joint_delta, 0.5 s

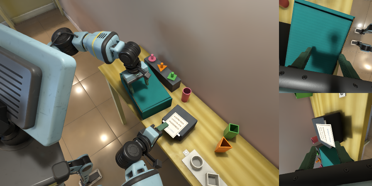R joints 113 51 -86 134 -148 73 -12, 540 -148 119, 82 21 -53, -52 -10 -85, 50. L joints 132 25 -96 82 104 -83 -34, 576 92 122, 6 -14 -99, -100 2 -6, 72. Torso joints 387. Base. Camera 357 -354 814, 24 50 -83, 85 -52 -7

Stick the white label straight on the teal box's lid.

R481521490539443534526500 L408645602418578554284500 B500500500
